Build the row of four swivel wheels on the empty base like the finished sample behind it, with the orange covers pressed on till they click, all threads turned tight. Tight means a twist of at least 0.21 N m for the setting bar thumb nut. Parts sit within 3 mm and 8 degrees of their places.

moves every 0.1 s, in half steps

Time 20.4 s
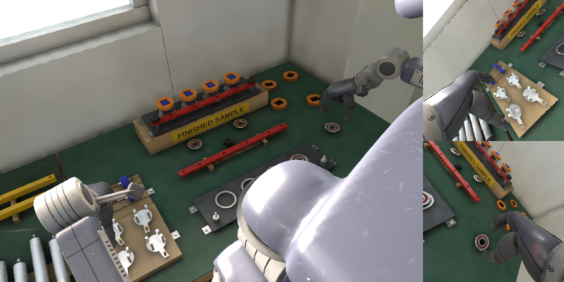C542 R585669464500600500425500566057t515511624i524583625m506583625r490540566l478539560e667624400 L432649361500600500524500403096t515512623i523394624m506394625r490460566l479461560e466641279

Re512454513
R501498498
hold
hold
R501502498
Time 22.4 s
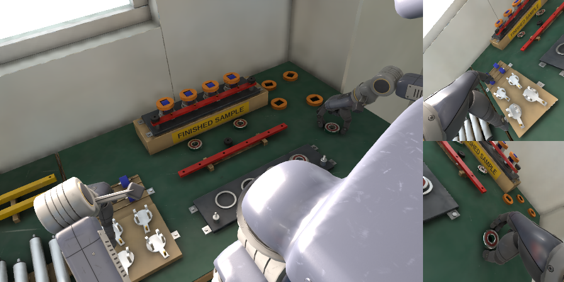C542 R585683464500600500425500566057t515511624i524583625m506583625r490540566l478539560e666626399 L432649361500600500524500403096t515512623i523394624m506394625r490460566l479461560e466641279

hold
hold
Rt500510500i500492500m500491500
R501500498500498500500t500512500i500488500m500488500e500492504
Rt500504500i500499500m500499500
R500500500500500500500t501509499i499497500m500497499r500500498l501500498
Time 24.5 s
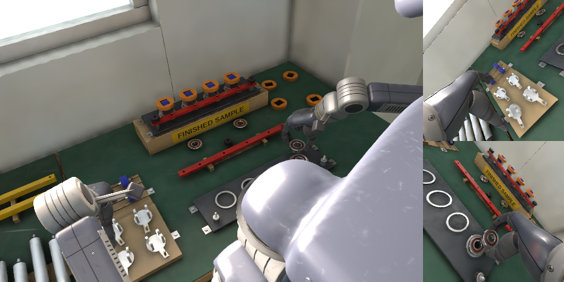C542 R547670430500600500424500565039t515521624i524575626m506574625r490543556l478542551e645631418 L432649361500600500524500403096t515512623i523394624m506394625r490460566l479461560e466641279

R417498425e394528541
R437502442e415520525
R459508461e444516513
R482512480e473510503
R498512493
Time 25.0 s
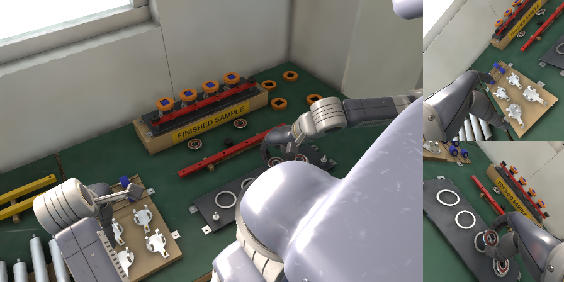C542 R532672417500600500425500566039t515521624i524575626m506574625r490543556l478542551e626636424 L432650361500600500524500403096t515512623i523394624m506394625r490460566l479461560e466641279

R504508500
hold
R503502499
hold
hold
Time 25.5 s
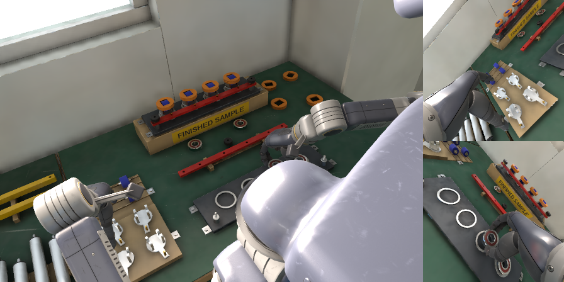C542 R532673417500600500424500565039t515521624i524575626m506574625r490543556l478542551e626637423 L432649361500600500524500403096t515512623i523394624m506394625r490460566l479461560e466641279

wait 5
R504504500
R505510498
R503516497
R503520499
R503518499
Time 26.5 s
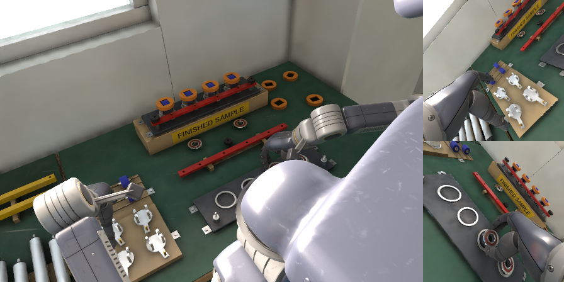C542 R533677417500600500424500565039t515521624i524575626m506574625r490543556l478542551e628638422 L432649361500600500524500403096t515512623i523394624m506394625r490460566l479461560e466641279

R503512499
R503506499
R502502501
hold
hold
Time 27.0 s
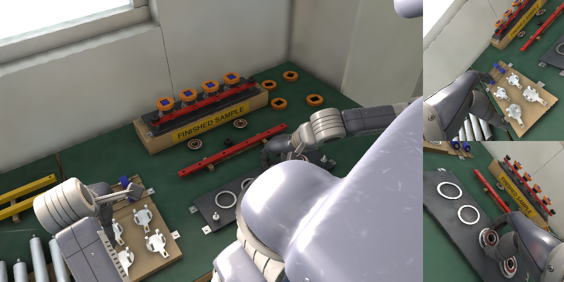C542 R533679417500600500424500565039t515521624i524575625m506574625r490543556l478542551e628639421 L432649361500600500524500403096t515512623i523394624m506394625r490460566l479461560e466641279

hold
R501500498
Rt502516496i498491498m500493498
Rt501506499i499497499m500497499
Rt500499500i500501500m500501500
Rt500498500i501502500m500502500
R503496499t500497500i501503500m500503500
R503484499t500497500i500504500m500504500
R501474498t500505500i499495500m501496500r500497510l501497509
R501480498t500505500i499488500m501490500
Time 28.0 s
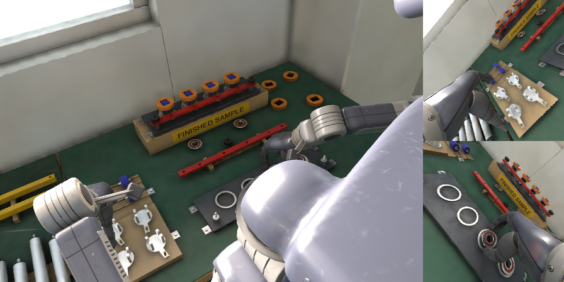C542 R532676417500600500424500565045t515518624i524579625m506578625r490542558l478541553e627639422 L432649361500600500524500403096t515512623i523394624m506394625r490460566l479461560e466641279

R500492500t500505500
Rt500504500i500495500m500495500
R502500501i500499500m500498500
Rt500503499i500498499m500498499
Rt501511497i499493498m499493498r500501498l500500498
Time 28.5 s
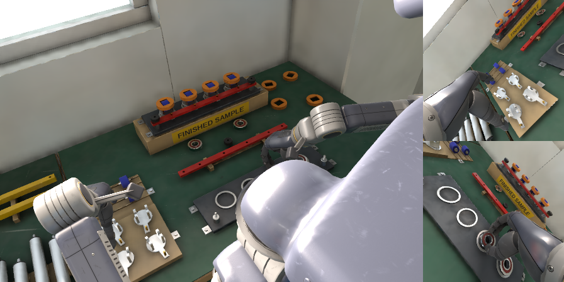C542 R532675417500600500424500565028t515525624i524568625m507568625r490540566l479539560e627638422 L432649361500600500524500403096t515512623i523394624m506394625r490460566l479461560e466641279

Rt500503500i500499500m500499500r500501500l500500499
R503500499t501508499i500497500m500497500r500500499l500500498
R503508499t500495501i501504501m500504501r500500501l500500501
R503516499t500495501e503502499
R503520499e503502497
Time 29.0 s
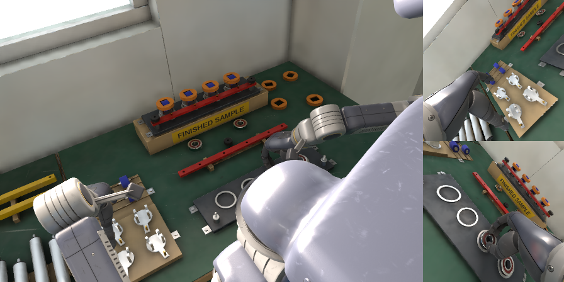C542 R532676417500600500424500565021t516530623i524565625m506566624r490540565l478539559e627639422 L432649361500600500524500403096t515512623i523394624m506394625r490460566l479461560e466641279

R503526499t499495501i500503501e504506495
R504530500t499494502m500503502e505508491
R505536498i500503501e505510491
R504538500t500494502
Rt500493502i501503501m501502501
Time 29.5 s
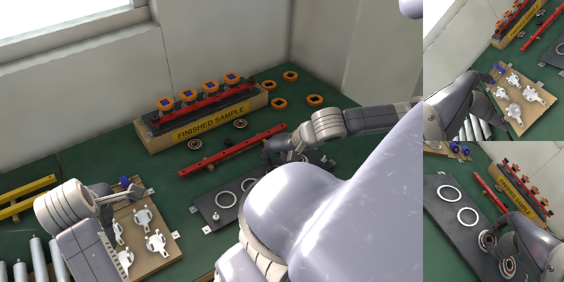C542 R532677417498600501424498565022t515530623i523567625m506567625r490541566l478539559e628639421 L432649360500600500524500403096t515512623i523394624m506394625r490460566l479461560e466641279

Rt500492502i501503501
Rt500491502i501504501
Rt500490502
Rm500503502
R505534498t500485503i501509502m500507502
R505516498t500484503i501510502m500508502
R504494500499504497500t500483503i501511502m500509502
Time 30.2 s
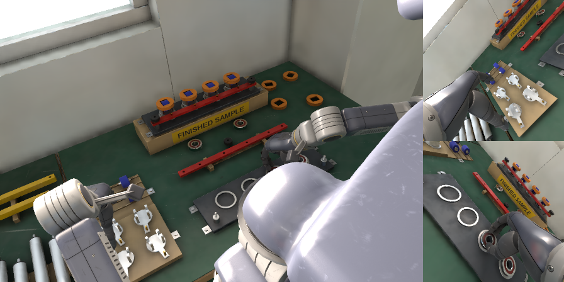C542 R532677417499600500424500565030t515524625i524568625m506570625r490541566l478539559e628639422 L432649361500600500524500403096t515512623i523394624m506394625r490460566l479461560e466641279

R500472504500514500500t500490501i501510501
R496452516499528502500t500503499i500502499e465494514
R484454552499548502500t500499499i499505499m500507499e443492519
R471470592499566504500t500496499i499506499m500507499e427494517
R463486612499576504500e419492516
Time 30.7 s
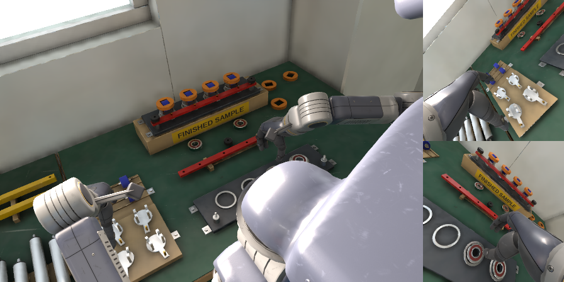C542 R528668428498600499452500588051t515514625i524580626m506581626r490541566l478539559e616638425 L432649361500600500524500403096t515512623i523394624m506394625r490460566l479461560e466641279

R462494621499580504500t500497499e413486514
R462496622500580504500e410478513
R462498621502578505500e406470511
R464498610502572505500e405464507
R467496603502566505500e406458500
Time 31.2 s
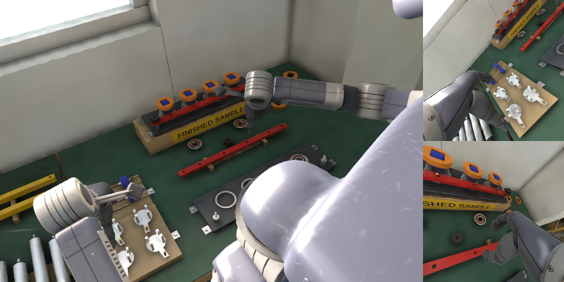C542 R517668461494600500523501597057t515511624i523583625m506583626r490541566l478539559e591631428 L432649361500600500524500403096t515512623i523394624m506394625r490460566l479461560e466641279

R474500584505554504500e417460494
R483508562505538504500e435468492
R491508535504522501500
R499504513502508501500
R504502501
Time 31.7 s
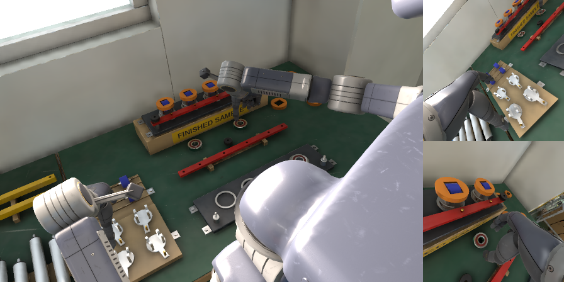C542 R512669475493600504552500585057t515511624i523583625m506583626r490541566l478539559e577624426 L432649361500600500524500403096t515512623i523394624m506394625r490460566l479461560e466641279

hold
hold
R498520506
R495540509
R495550507
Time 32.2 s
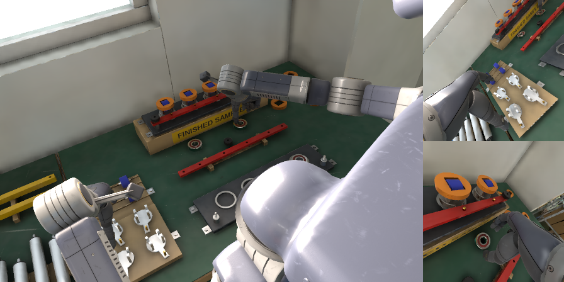C542 R511674476493600504552500586057t515511624i523583625m506583626r490541566l478539559e576626425 L432649361500600500524500403096t515512623i523394624m506394625r490460566l479461560e466641279

R500550506
R501540503
R502528501
R503512499
hold
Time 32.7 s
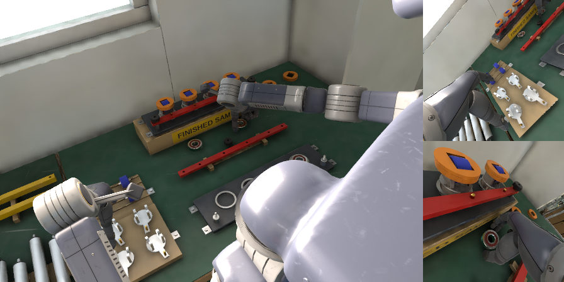C542 R511683477493600505552500586057t515511624i523583625m506583626r490541566l478539559e574628423 L432649361500600500524500403096t515512623i523394624m506394625r490460566l479461560e467641279

hold
R504500500
Rm500500499
hold
Rt500509500i500492500m500491500
R501498498t500503500i500499500m500499500
Rt500510500i500496500m500496500r500500499l501500499
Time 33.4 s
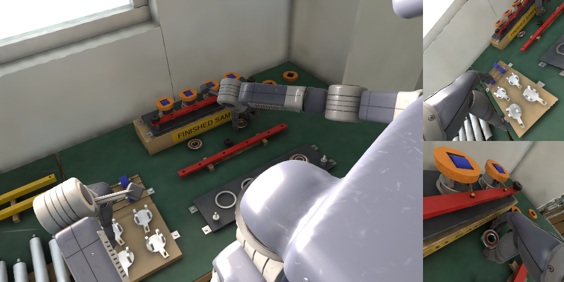C542 R511683477493600505552500586048t515516624i523579625m506579625r490541566l478539559e574628423 L432649361500600500524500403096t515512623i523394624m506394625r490460566l479461560e466641279

Rt501517497i500492499m500493498r500500497l501500497
Rt502522496i499488499m500489498
Rr500500497l501500497
Rt501519496i499488498m499489498r500500497l500500498
R503494499t501520495i499488498l500500498
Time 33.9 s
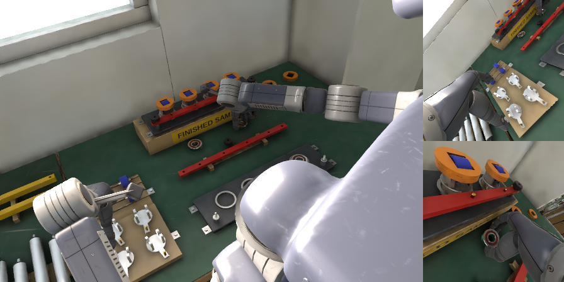C542 R511683477493600505552500586039t515521624i524576625m506575625r491540561l479539555e574628423 L432649361500600500524500403096t515512623i523394624m506394625r490460566l479461560e466641279

R503480499499496502500r500500497l500500498
R504460495499488502500l500501498
R504448472500478500500r499501497l500501498
R506446434500464500500e554512516
R508460400500456500500e564522512
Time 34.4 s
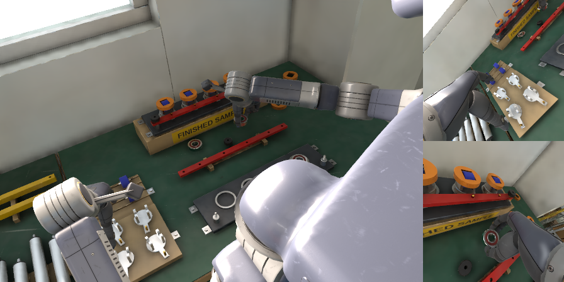C542 R511672467492600503532500595039t515521624i524576625m505575625r490541557l479540552e582630426 L432649361500600500524500403096t515512623i523394624m506394625r490460566l479461560e467641279

R509482381500452500500t502520495r500501499l500501499e558534501
R507494374500450500500e549538491
R508498372500450500500e540530490
R508498372498450499500r500501499l500501499e532524489
R508498372498450499500e523522490
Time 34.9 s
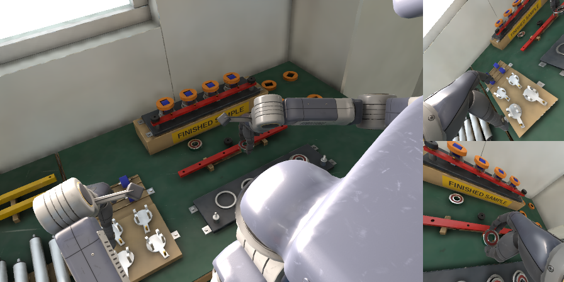C542 R513670433491600499486499599039t515521624i524576625m505575625r490542556l478542551e595638424 L432649361500600500524500403096t515512623i523394624m506394625r490460566l479461560e467641279

R507498376498452499500e514516490
R507498381498454499500e507512492
R506500400498460499500e503510493
R504506427498472499500e500510494
R504510456500484500500e502508494
